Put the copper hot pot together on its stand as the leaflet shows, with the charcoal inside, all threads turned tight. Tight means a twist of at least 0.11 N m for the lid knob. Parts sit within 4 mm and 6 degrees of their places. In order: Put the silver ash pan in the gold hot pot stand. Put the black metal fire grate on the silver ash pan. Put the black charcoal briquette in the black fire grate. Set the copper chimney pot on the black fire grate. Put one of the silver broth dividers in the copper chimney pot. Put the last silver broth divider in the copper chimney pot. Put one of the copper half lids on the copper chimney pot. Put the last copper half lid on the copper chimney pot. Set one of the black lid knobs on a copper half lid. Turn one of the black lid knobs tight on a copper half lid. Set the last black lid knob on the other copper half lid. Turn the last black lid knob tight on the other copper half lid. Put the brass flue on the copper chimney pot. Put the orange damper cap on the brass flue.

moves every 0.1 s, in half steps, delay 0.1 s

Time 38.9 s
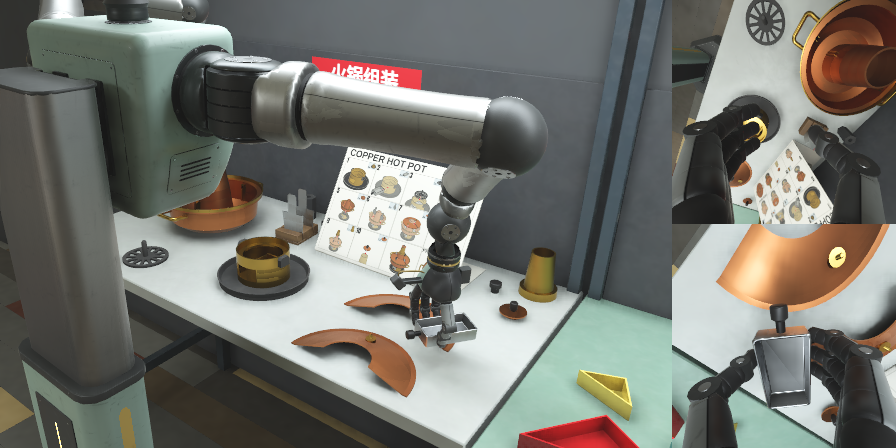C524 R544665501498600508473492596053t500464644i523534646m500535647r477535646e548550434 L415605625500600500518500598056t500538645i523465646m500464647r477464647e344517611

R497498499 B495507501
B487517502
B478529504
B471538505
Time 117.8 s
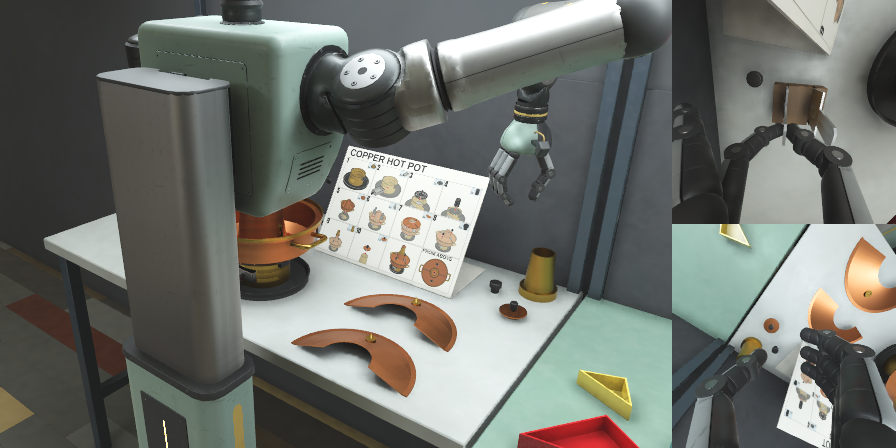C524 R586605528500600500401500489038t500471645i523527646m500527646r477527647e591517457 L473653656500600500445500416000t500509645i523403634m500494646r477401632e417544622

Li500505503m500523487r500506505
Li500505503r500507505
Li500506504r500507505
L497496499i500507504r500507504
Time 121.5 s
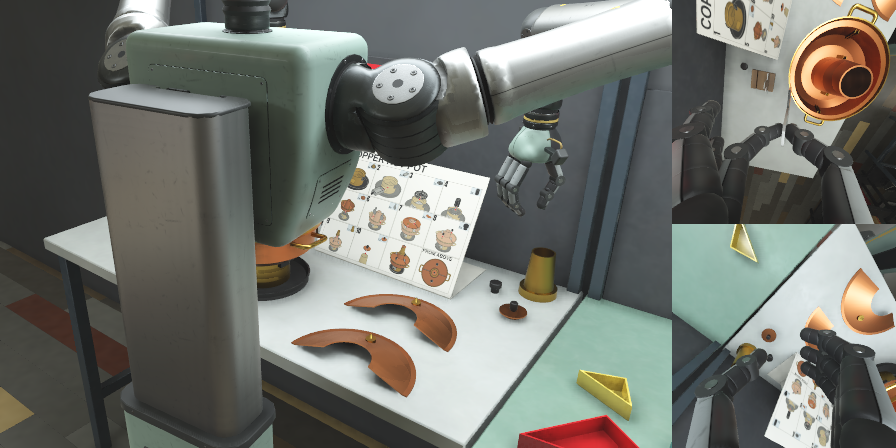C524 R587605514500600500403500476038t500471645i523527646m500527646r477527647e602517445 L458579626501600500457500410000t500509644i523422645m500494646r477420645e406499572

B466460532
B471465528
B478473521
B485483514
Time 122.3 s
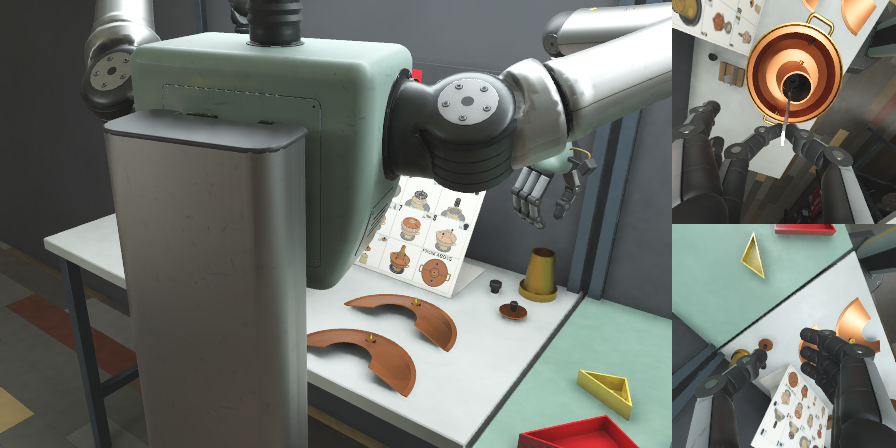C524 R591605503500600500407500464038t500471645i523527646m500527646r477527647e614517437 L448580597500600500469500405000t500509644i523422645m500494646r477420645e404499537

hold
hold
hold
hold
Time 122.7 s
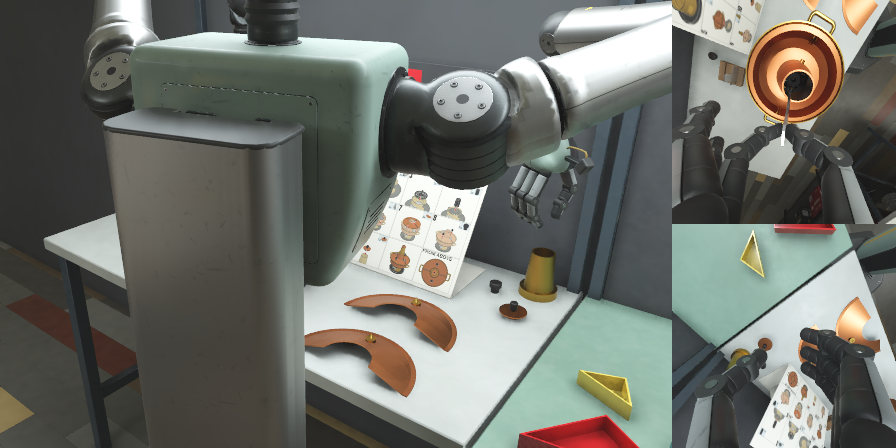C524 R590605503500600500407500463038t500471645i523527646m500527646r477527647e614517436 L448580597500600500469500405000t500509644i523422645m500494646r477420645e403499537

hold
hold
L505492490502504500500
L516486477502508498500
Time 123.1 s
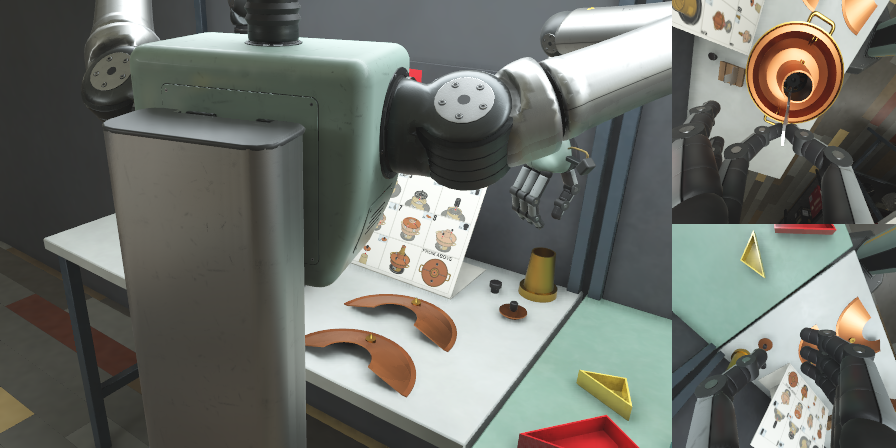C524 R591605504500600500407500464038t500471645i523527646m500527646r477527647e614517436 L448580598500600500469500405000t500509644i523422645m500494646r477420645e404499537

L533492458504516496500
L546502445506524496500t500486493m500524486r500501500
L556510438508530495500
L562522434508532495500e492500497
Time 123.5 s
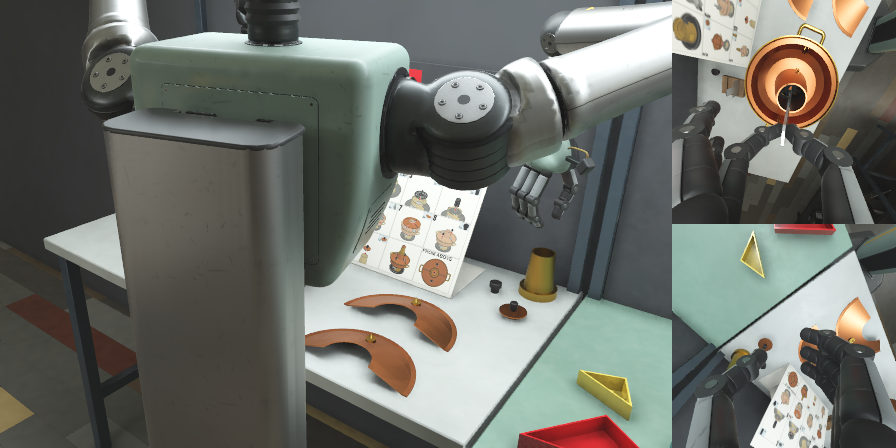C524 R591605503500600500407500463038t500471645i523527646m500527646r477527647e614517436 L455579590503600502458503410000t500509644i523422645m500494646r477421645e400498535

L552544444508526495500r500501500
L541566455506520498500
L526584470504514498500
L513590485502508498500
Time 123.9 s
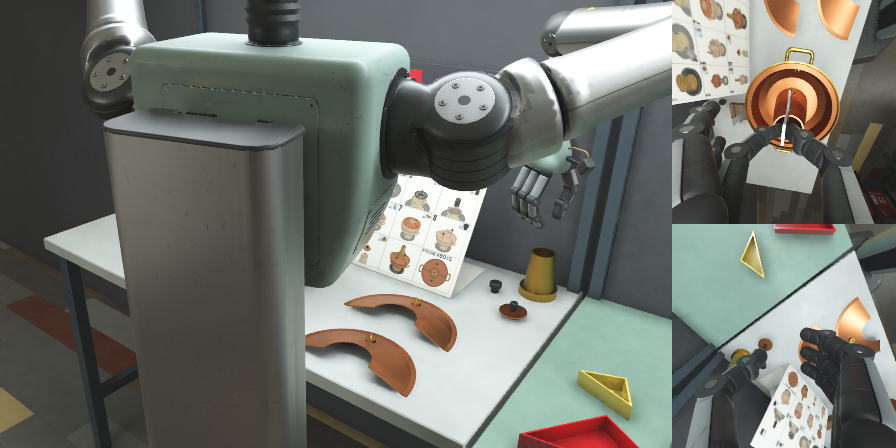C524 R591605503500600500407500464038t500471645i523527646m500527646r477527647e614517436 L467589578506600507440509421000t500509644i523422645m500494646r477422645e399501536

L503588492
L500574494e500552526
L498556494e499542520
L498534496e503522510
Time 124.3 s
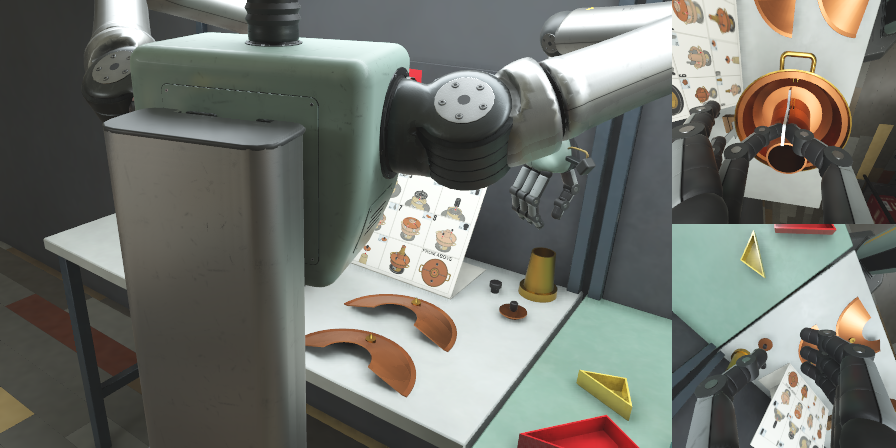C524 R591605504500600500407500463038t500471645i523527646m500527646r477527647e614517436 L469608576507599508437510423000t500509644i523422645m500494646r477422645e399511542

L498516496
hold
L500498498500502498500
hold
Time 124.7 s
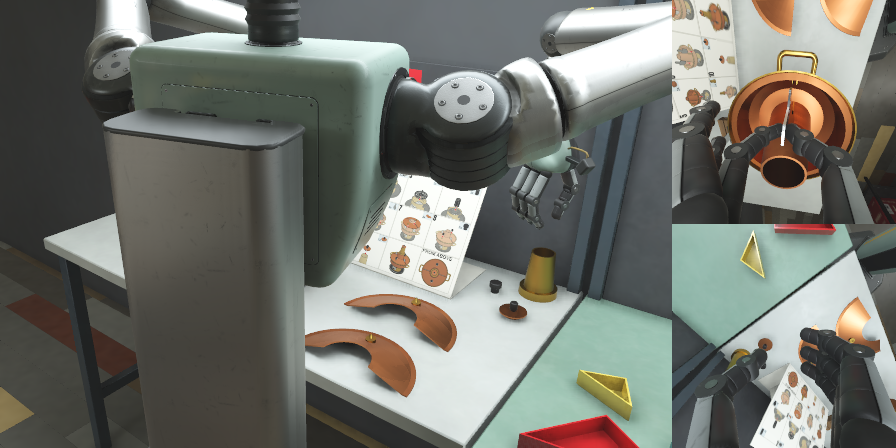C524 R591605503500600500407500463038t500471645i523527646m500527646r477527647e614517436 L469613575507599508437510423000t500509644i523422645m500494646r477422645e399514543

hold
L492504499
L488510497
L492514497502500500500
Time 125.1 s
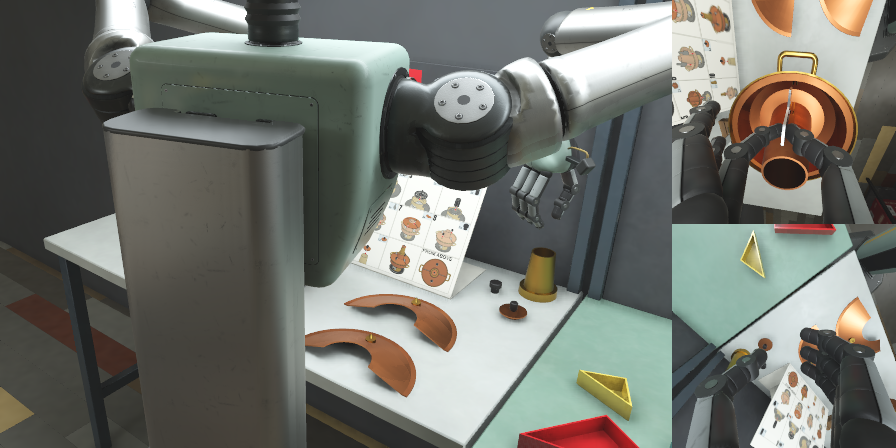C524 R591605503500600500407500463038t500471645i523527646m500527646r477527647e614517436 L469614576508599508437511423000t500509644i523422645m500494646r477422645e399515543

L498516496
L500516496
L502516496
L504516496
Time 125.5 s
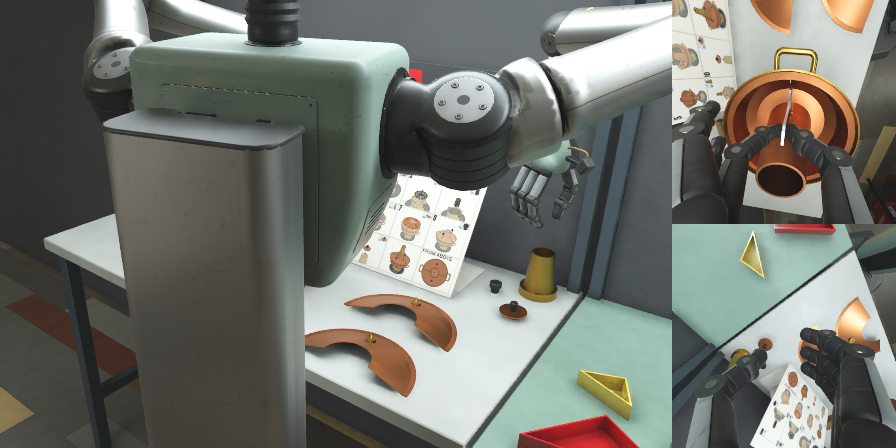C524 R591605503500600500407500463038t500471645i523527646m500527646r477527647e614517436 L468617575508599508437511423000t500509644i523422645m500494646r477422645e398517544

L502516496
L500514496
L498516498
L498522498
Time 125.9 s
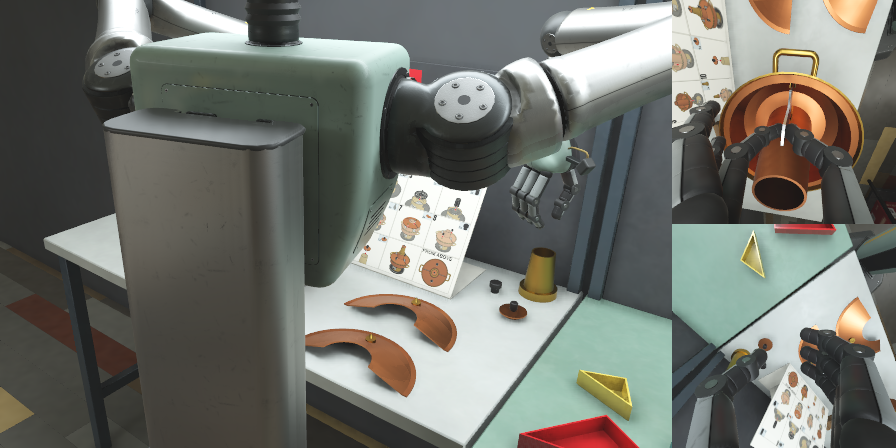C524 R591605503500600500407500463038t500471645i523527646m500527646r477527647e614517436 L469621575508599508437511423000t500509644i523422645m500494646r477422645e399519545

L500528498
L500532498
L498534498e503534510
L496532498
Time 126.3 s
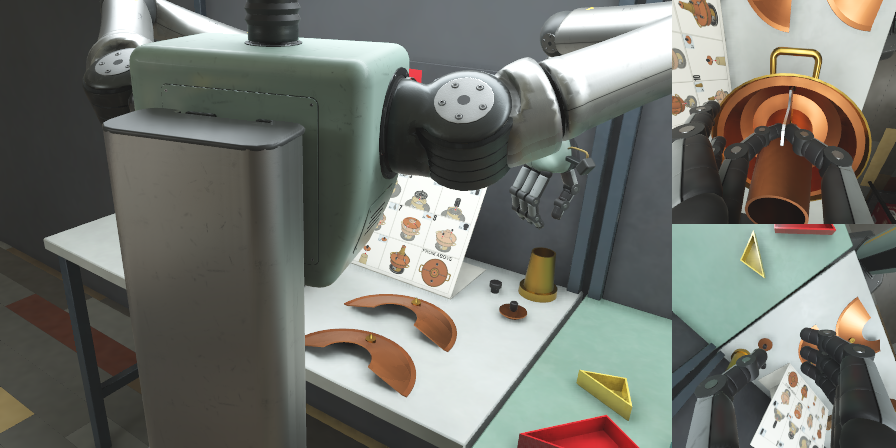C524 R591605503500600500407500463038t500471645i523527646m500527646r477527647e614517436 L469628575508599508437511423000t500509644i523422645m500494646r477422645e400522546

L496526498
L498512498
hold
L500498498
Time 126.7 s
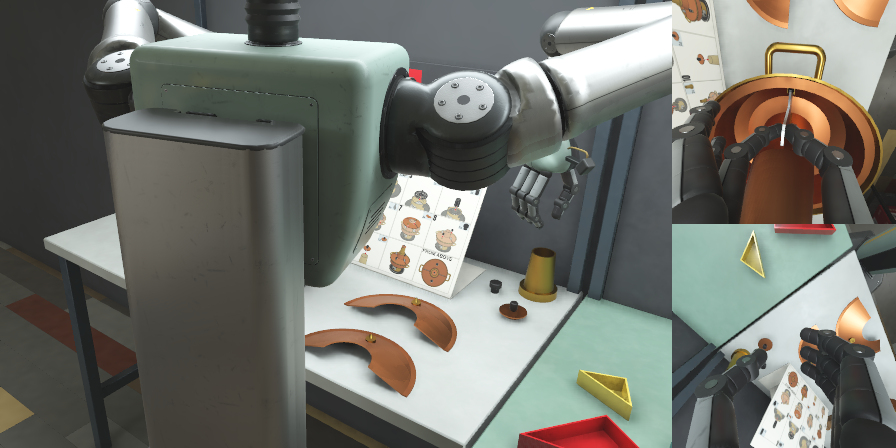C524 R591605504500600500407500463038t500471645i523527646m500527646r477527647e614517436 L468633575508599508437511423000t500509644i523422645m500494646r477422645e400527547

hold
hold
hold
Lt500493497m500513494
L498498496498500498500t500501500m500501500
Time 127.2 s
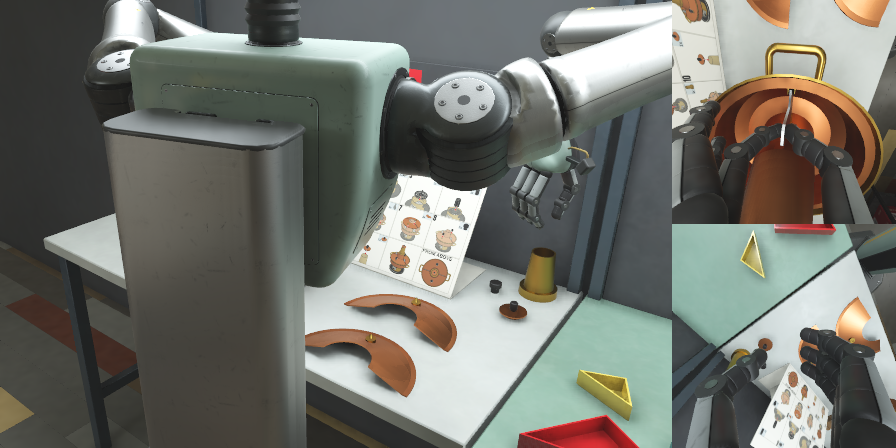C524 R591605503500600500407500464038t500471645i523527646m500527646r477527647e614517436 L469633575508599508437511424000t500509644i523422645m500494646r477422645e400527547

Lm500499500
hold
L500500498t500500499m500500499
L500498498t500501500i500498499m500499500r500498499
L500488498t500505500i500497499m500495500r500497499
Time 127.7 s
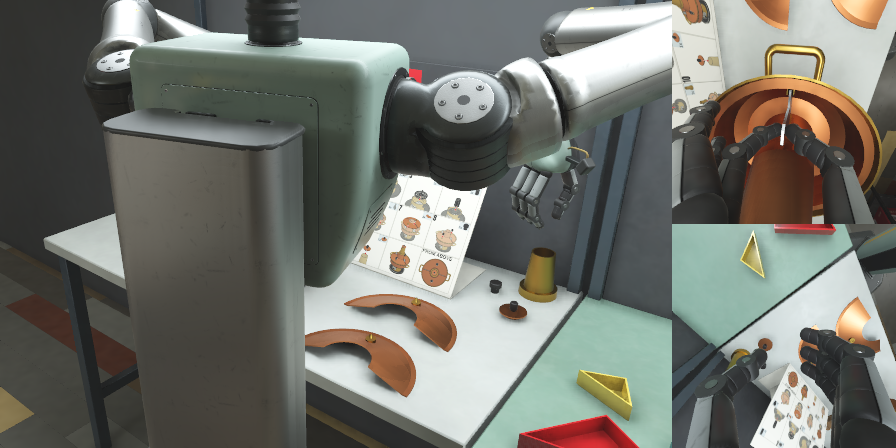C524 R591605503500600500407500463038t500471645i523527646m500527646r477527647e614517436 L469633575508599507437511423001t500510644i523422645m500492647r477422645e400527547

L498476498t500511500i500487493m500490499r500488494
L498464498i500483490m500490499r500486492
L498458498t500506500i500484490m500493500r500486492
L498462498i500488491r500487491
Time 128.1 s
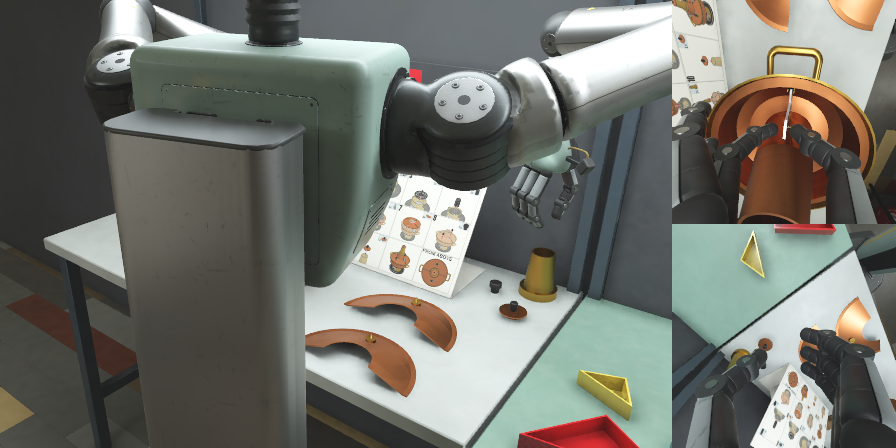C524 R591605503500600500407500463038t500471645i523527646m500527646r477527647e614517436 L469629575508599507437511423016t500518644i523411639m500484646r477412640e399525547

L498470498i500492494r500490492
Li500495496
L498496498r500497497
Li500499499r500497498
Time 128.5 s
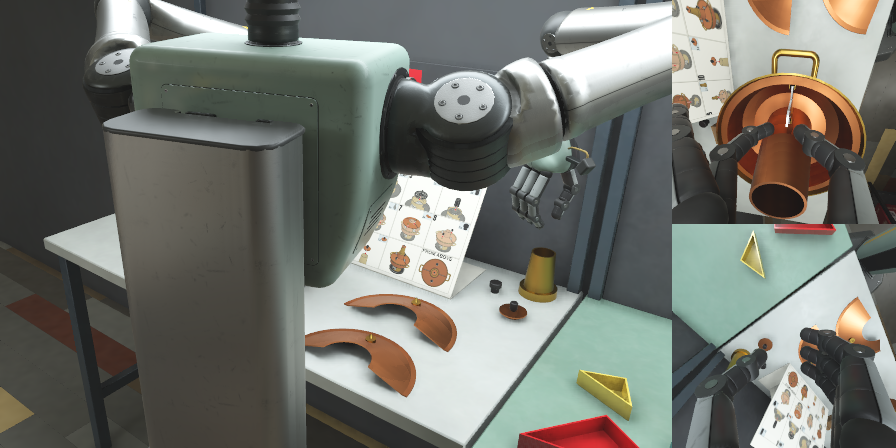C524 R591605503500600500407500464038t500471645i523527646m500527646r477527647e614517436 L469623575509599507437511423021t500520644i523398630m500481646r477401632e398523545

hold
Lr500497497 B500501499
B505506494
B514515483
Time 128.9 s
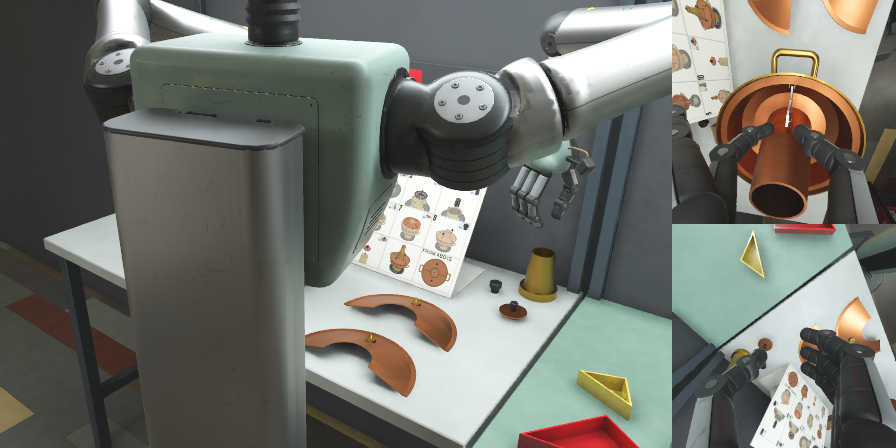C524 R591605503500600500407500464038t500471645i523527646m500527646r477527647e614517436 L469623575508599507437511423021t500520644i523398629m500481646r477399630e398523546

B524525472
B532533463
L495504509 B537538457
B540541454
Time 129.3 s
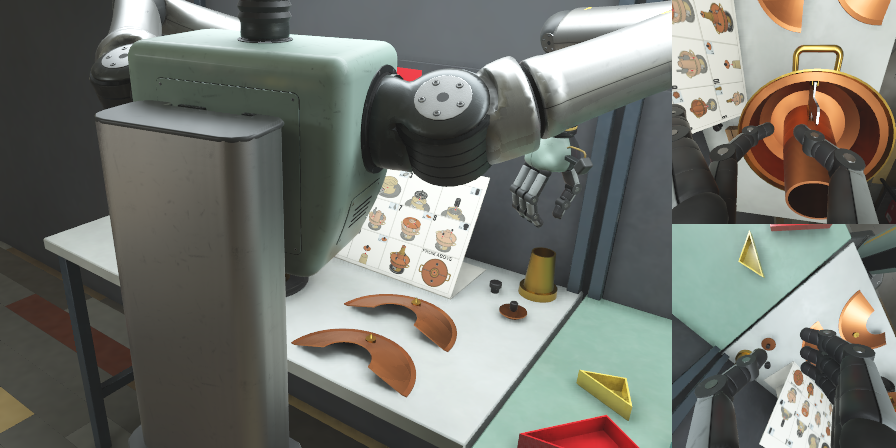C524 R591605506500600500404500471038t500471645i523527646m500527646r477527647e609517438 L475623587509599507431511429021t500520644i523397629m500481646r477398629e402523564

B541542453
B536537457
B530531464
B522523474
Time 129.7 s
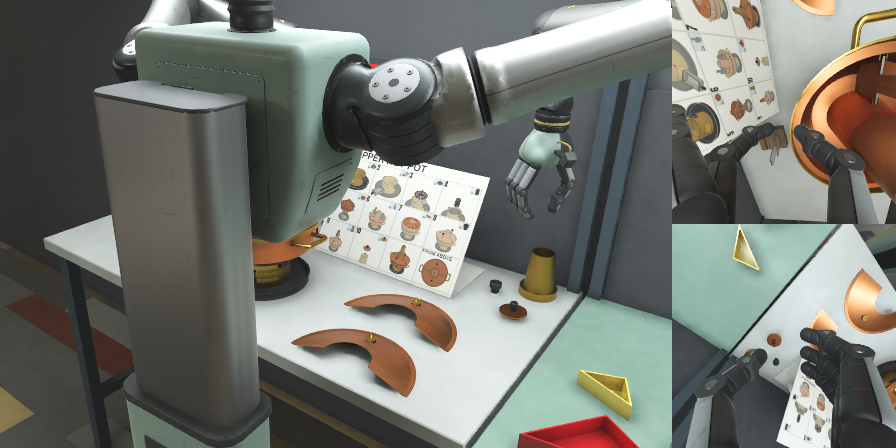C524 R591605513500600500401500485038t500471645i523527646m500527646r477527647e599517441 L487623609510599505421511439021t500520644i523397629m500481646r477398629e412523595

B513514485
hold
hold
hold
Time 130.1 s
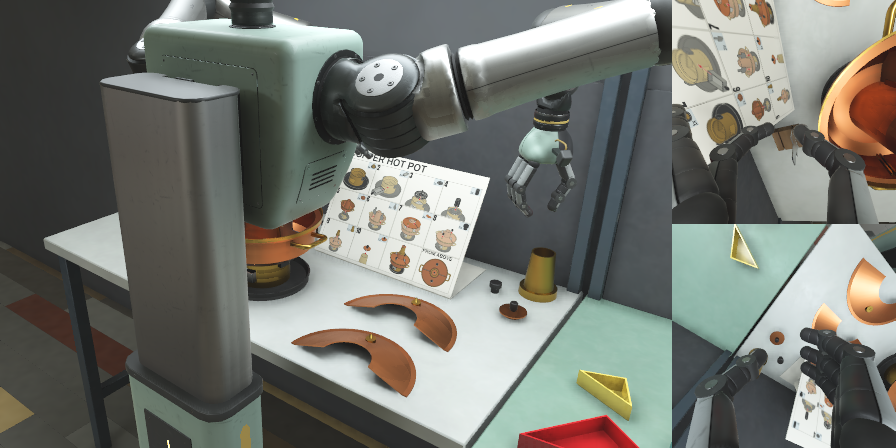C524 R591605515500600500400500490038t500471645i523527646m500527646r477527647e596517442 L493623617510599504418511443021t500520644i523397629m500481646r477398629e417522607

hold
hold
hold
hold
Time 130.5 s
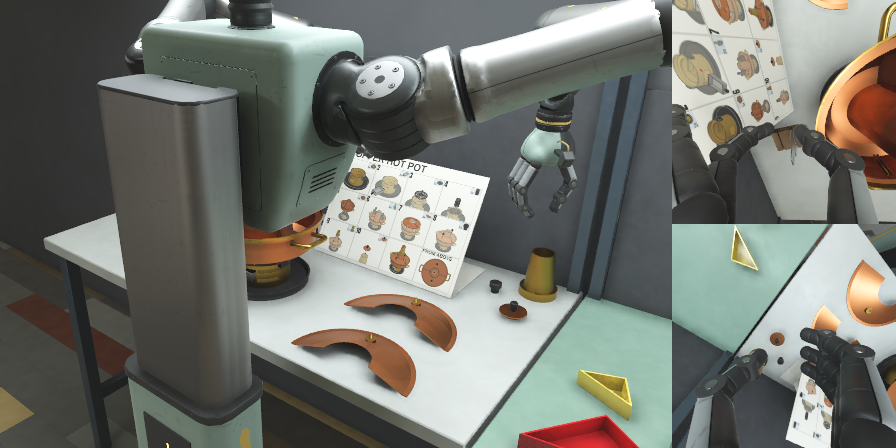C524 R592605514500600500400500490038t500471645i523527646m500527646r477527647e596517443 L493623615510599505418511443021t500520644i523397629m500481646r477398629e417523607

hold
hold
hold
L490496508500496500500
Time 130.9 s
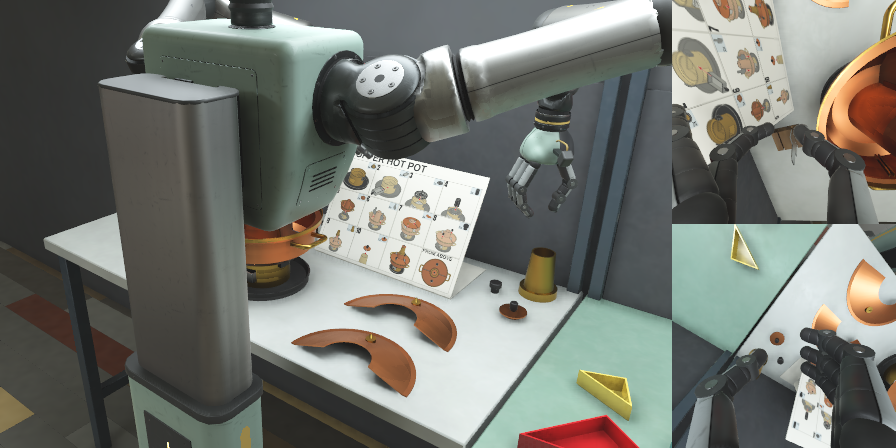C524 R591605514500600500401500490038t500471645i523527646m500527646r477527647e596517443 L493623616510599505418511443021t500520644i523397629m500481646r477398629e417523607

L481496519498492501500
L467504537497486503500
L453516553496482506500
L445526560496478506500
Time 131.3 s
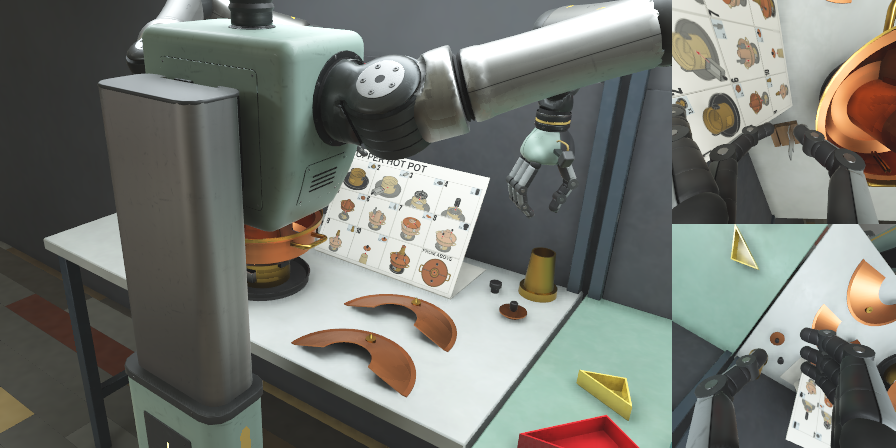C524 R592605514500600500400500490038t500471645i523527646m500527646r477527647e596517443 L490623620509600504422509438021t500520644i523397629m500481646r477398629e415523607

L440532564496476506500e486518503
L439536566496474506500e492516503
L442538565498474505500e496530506
L450542556498478505500e496544508
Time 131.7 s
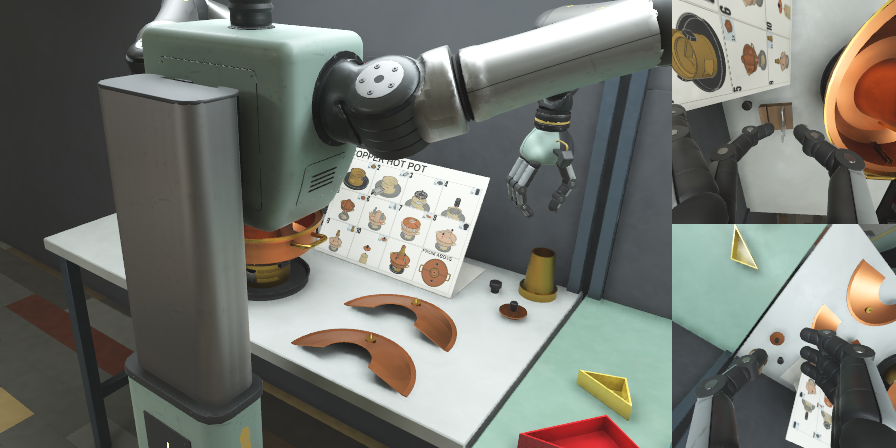C524 R591605514500600500400500490038t500471645i523527646m500527646r477527647e596517443 L477630634504600501434503425021t500520644i523397629m500481646r477398629e411527607

L457544545498484505500
L472538529499490503500
L488526513501494502500
L494514502
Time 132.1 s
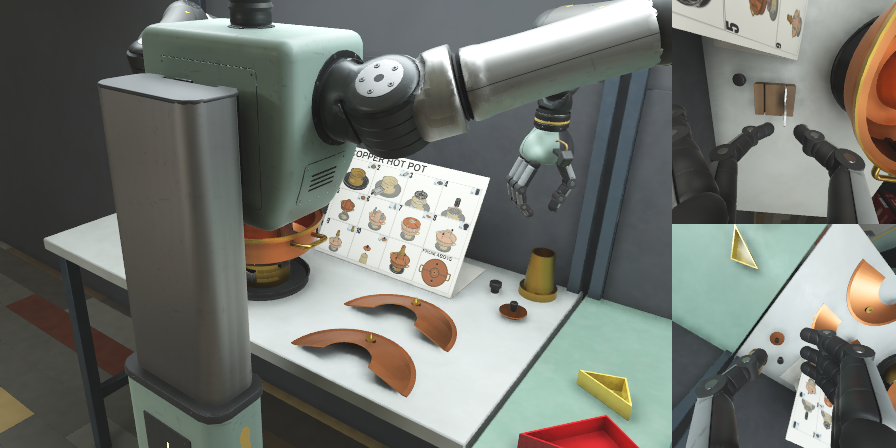C524 R591605514500600500400500490038t500471645i523527646m500527646r477527647e596517443 L468639645500600499444499417021t500520644i523397629m500481646r477398629e411535609

hold
L499498496502500499500
hold
hold
